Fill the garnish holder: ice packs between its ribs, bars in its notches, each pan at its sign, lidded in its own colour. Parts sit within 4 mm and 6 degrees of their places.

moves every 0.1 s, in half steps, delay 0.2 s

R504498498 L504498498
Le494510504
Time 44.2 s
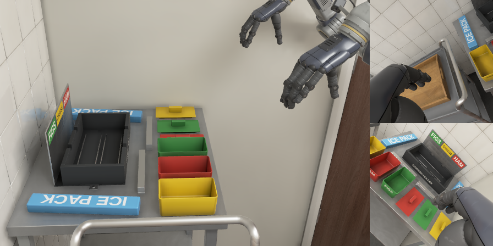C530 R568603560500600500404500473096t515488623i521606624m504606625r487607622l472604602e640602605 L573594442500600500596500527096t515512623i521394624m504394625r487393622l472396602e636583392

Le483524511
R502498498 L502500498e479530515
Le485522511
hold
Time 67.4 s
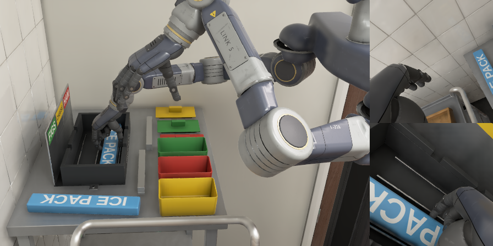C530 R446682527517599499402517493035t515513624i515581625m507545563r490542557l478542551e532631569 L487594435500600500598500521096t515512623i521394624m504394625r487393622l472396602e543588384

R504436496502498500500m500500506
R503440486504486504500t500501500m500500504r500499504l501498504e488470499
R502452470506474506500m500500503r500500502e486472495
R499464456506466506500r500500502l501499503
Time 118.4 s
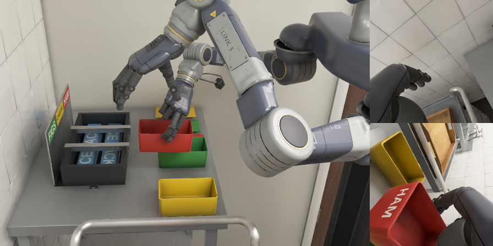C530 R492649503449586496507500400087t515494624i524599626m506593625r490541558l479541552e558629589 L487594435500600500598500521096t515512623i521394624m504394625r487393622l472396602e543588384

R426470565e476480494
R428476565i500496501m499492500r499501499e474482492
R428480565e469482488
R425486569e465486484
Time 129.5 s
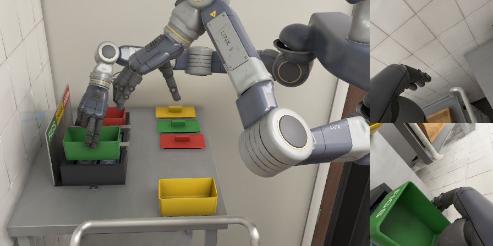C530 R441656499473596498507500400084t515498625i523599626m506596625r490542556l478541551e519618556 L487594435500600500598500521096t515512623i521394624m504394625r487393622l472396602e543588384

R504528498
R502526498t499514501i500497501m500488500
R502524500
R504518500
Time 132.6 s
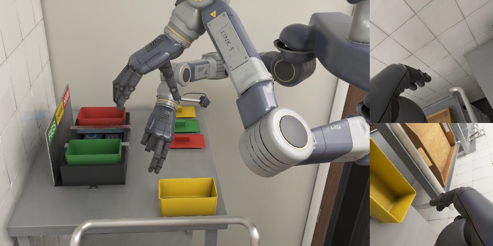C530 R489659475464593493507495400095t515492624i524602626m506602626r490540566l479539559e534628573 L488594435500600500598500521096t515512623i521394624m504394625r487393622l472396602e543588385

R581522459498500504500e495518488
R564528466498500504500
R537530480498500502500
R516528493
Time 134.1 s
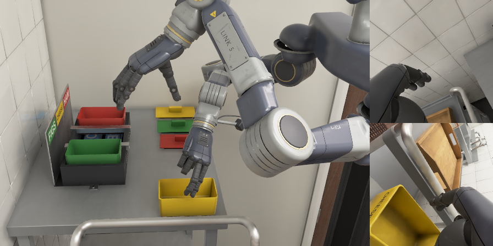C530 R510668464460591491507493400095t515492624i524602626m506602626r490540566l479539560e535636570 L487594435500600500598500521096t515512623i521394624m504394625r487393622l472396602e543588385

R502502496t500497499i500502499m500503500
R502506496498500502500
R502512498
R502518498i500504499
R502524500
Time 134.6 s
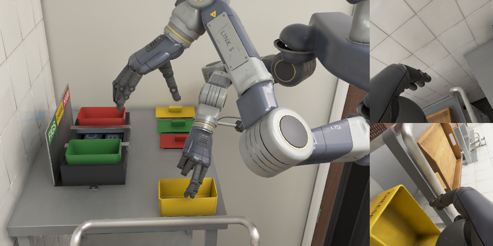C530 R510669464459591490507492401096t515490624i524600626m506604626r490540566l479539560e535637570 L487594435500600500598500521096t515512623i521394624m504394625r487393622l472396602e543588385

R502526500
R502522500
R502514500
R502506498
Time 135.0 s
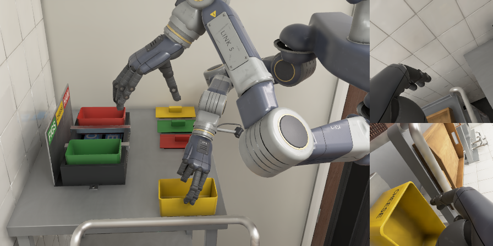C530 R510675464459591490507492401096t515489623i524604625m507605626r490540566l479539560e537640570 L487594435500600500598500521096t515512623i521394624m504394625r487393622l472396602e543588385

R502502498
hold
hold
Rt500507501i500496501m500497500
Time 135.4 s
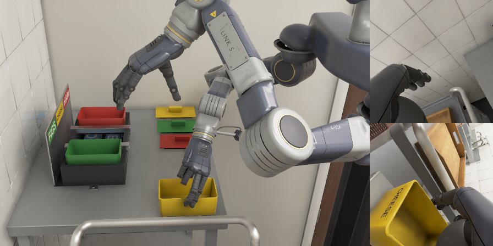C530 R510676463459591490507493401096t515489623i524604625m507605626r490540566l479539560e538641570 L487594435500600500598500521096t515512623i521394624m504394625r487393622l472396602e543588385

Rt500508501i500495501m500496500
Rt500507501i500497500m500496500
Rt500501501i500504499m500496500
Rt500501501m500496500
Rm500496500
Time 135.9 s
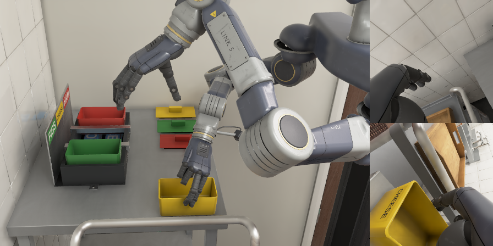C530 R510676463459591490507492401092t515493624i523600626m506601626r490540566l479539560e538641570 L487594435500600500598500521096t515512623i521394624m504394625r487393622l472396602e543588385

Rt501500500m500496500
Rm500495500
Rt500504501i500498501m500499500
Rt500513503i500495502m500497500r500500498l501501498
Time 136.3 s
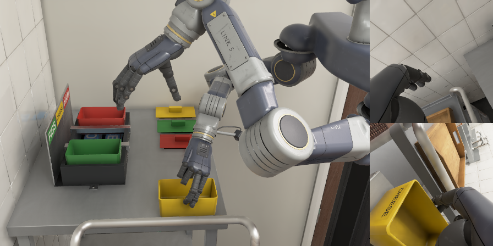C530 R510676463459591490507493401093t515493624i523604625m506596626r490540566l479539560e538641570 L487594435500600500598500521096t515512623i521394624m504394625r487393622l472396602e543588385

Rt500520503i500492502m500494500r500500497
Ri500492502m500491500r500500497l501500497
R502498500t501516502r500500497l501500497
R502484500t500515502r500500497
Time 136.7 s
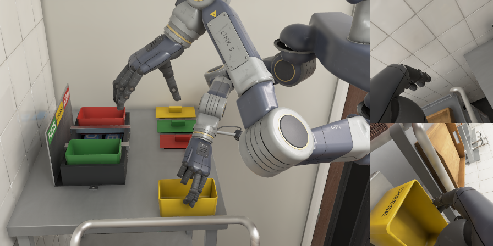C530 R510676464459591490507492401088t515496625i523602626m506596626r490540564l479540558e538641570 L488594435500600500598500521096t515512623i521394624m504394625r487393622l472396602e543588385

R500466502r500500497l500500498
R491444509r500500497l500500498e480456503
R479428519e481444509
R462426532i500496501r500501497l500501498
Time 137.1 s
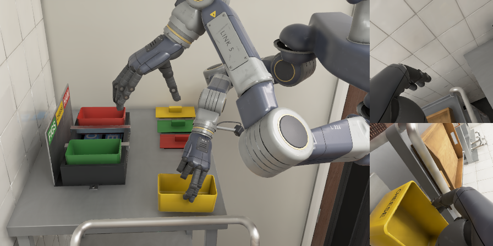C530 R510671464460591490507492401086t515496625i523600626m507596626r490540560l479539555e537639570 L487594435500600500598500521096t515512623i521394624m504394625r487393622l472396602e543588385

R447434545
R437442552
R432452556r499501499l500501499
R430460558
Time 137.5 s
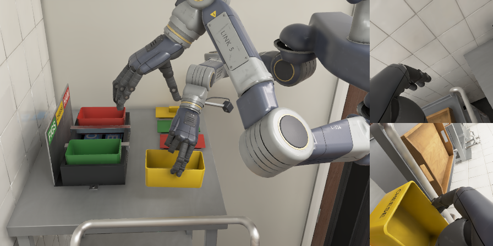C530 R500656472459591490507493401087t515496625i523600626m507596626r490541557l479540553e536628575 L488594435500600500598500521096t515512623i521394624m504394625r487393622l472396602e543588384

R430466560
R430472562r500502499l500501499
R430476564e498488502
R430478566e494484500
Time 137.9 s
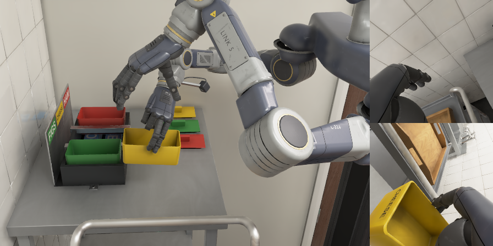C530 R483648485460591490507492401087t515496625i523600626m507596626r490542557l478541552e539625578 L487594435500600500598500521096t515512623i521394624m504394625r487393622l472396602e543588384

R428482565e488488493
R430488566e485492489
R430492568e481488487
R430496568
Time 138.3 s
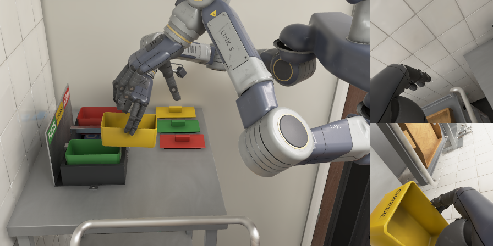C530 R467644500460591490508492401086t515496625i523600626m507596626r490543556l478542551e538623578 L487594435500600500598500520096t515512623i521394624m504394625r487393622l472396602e543588385

R432500568
R434510568
R436518566
R446532555
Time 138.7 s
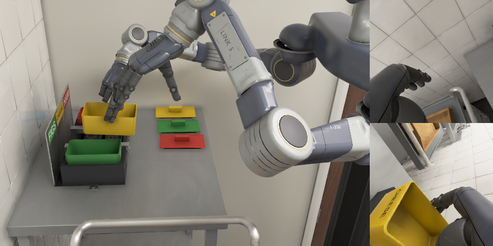C530 R450644516460591490508492401086t515496625i523600626m507596626r490543556l478542551e534621575 L487594435500600500598500521096t515512623i521394624m504394625r487393622l472396602e543588384

R461540542e477498477
R480538523e491502487
R496528506
R504516498
